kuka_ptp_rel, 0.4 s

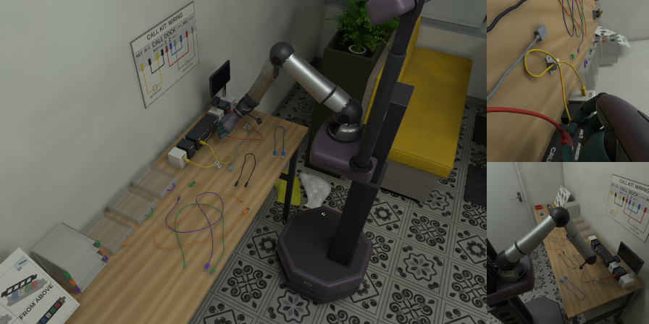R joints -1 60 -10 94 -81 -54 -18, 627 81 886, 64 12 -76, -12 99 5, 4, tips 17 33 107, 18 59 109, 7 45 62, -10 43 56, -22 42 51. Torso joints 764. Base. Camera -123 1251 2112, 32 -62 -72, -88 -47 0

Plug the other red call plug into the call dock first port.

PTP_REL {A1 -0.38, A2 3.58, A3 0.65, A4 -4.83, A5 3.11, A6 2.84, A7 1.04}
GRIP(0.0)
SET_thumb({thumb_x 0.4, thumb_y 4.1, thumb_z -2.5})
SET_index({index_x 0.4, index_y -3.0, index_z -2.0})
